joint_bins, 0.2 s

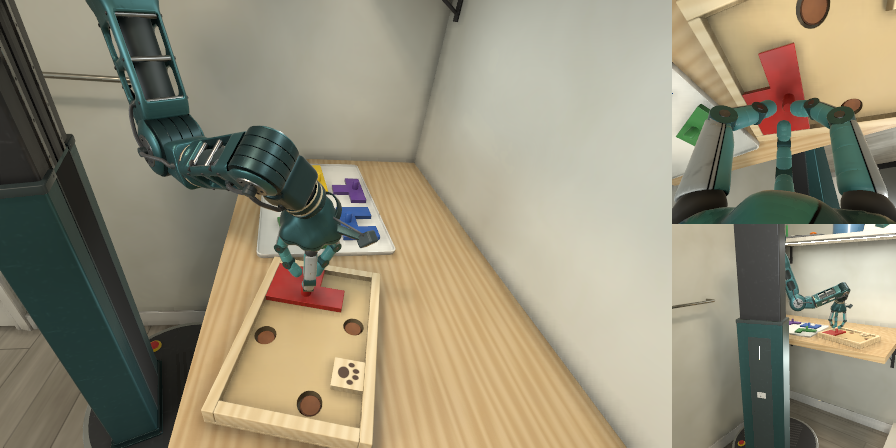R joints 67 14 98 43 -102 114, 295 -310 933, 2 7 -100, -98 -22 -3, 20, tips 0 -19 151, 15 9 151, -16 9 151. Torso joints 788. Base. Camera 142 -694 1319, 38 74 -56, 91 -41 9

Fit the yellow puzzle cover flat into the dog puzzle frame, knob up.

108 117 150 130 118 131 41 128 126 129 130 129 128 128 128 128 128 128 128 128
